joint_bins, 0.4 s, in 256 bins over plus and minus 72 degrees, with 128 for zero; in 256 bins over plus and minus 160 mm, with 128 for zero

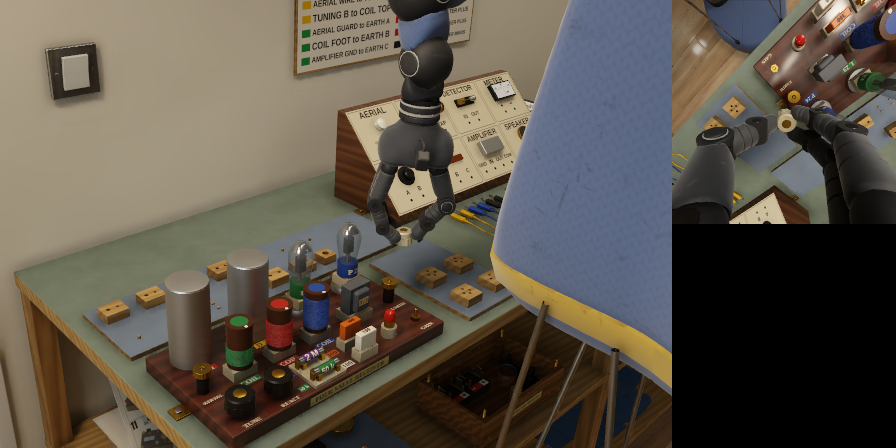R joints 89 38 -112 131 -72 -16 135, 517 -142 146, 1 2 -100, 70 71 3, 13, tips 0 -18 175, 15 18 178, -15 15 178. Torso joints 869. Base. Camera -166 665 670, 65 -62 -44, -68 -73 4

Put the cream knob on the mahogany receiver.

118 120 123 131 129 114 138 0 128 128 128 128 128 128 128 128 128 128 128 128 128
